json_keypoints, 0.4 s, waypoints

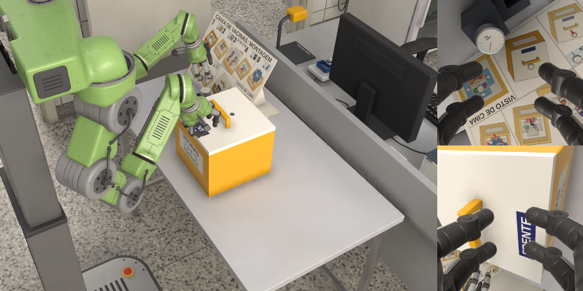R 425 -26 282, 46 22 -86, -89 7 -45, 28, tips 18 -22 147, 18 22 146, -18 22 146, -18 -22 147. L 624 326 203, 37 9 -92, 47 84 27, 50, tips 19 33 146, 18 -33 146, -18 -34 147, -18 33 146. Base. Camera -187 -1109 1355, 38 62 -68, 86 -51 1
{"right": {"points": [369.6, -52.2, 385.4, 445.7, -27.3, 292.9, 403.4, -24.0, 271.2], "thumb": [18.1, -21.9, 146.9], "index": [18.4, 21.8, 146.3], "middle": [-18.4, 21.7, 146.1], "ring": [-18.4, -21.8, 146.5]}, "left": {"points": [579.1, 315.3, 314.2, 640.6, 355.2, 213.0, 607.5, 296.8, 193.9], "thumb": [18.7, 33.0, 146.4], "index": [18.4, -32.8, 146.5], "middle": [-18.4, -33.6, 146.5], "ring": [-18.4, 32.7, 146.2]}, "base": [0.0, 0.0, 0.000]}

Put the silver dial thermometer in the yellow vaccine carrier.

{"right": {"points": [322.5, -85.2, 372.4, 402.3, -59.7, 283.2, 360.4, -56.2, 259.7], "thumb": [18.1, -21.9, 146.8], "index": [18.4, 21.9, 146.3], "middle": [-18.4, 21.8, 146.0], "ring": [-18.4, -21.9, 146.5]}, "left": {"points": [610.8, 322.0, 286.6, 628.4, 359.9, 168.8, 618.2, 290.5, 165.9], "thumb": [18.7, 33.1, 146.4], "index": [18.4, -33.3, 146.6], "middle": [-18.4, -33.1, 146.4], "ring": [-18.4, 33.4, 146.4]}, "base": [0.6, -0.3, 0.000]}
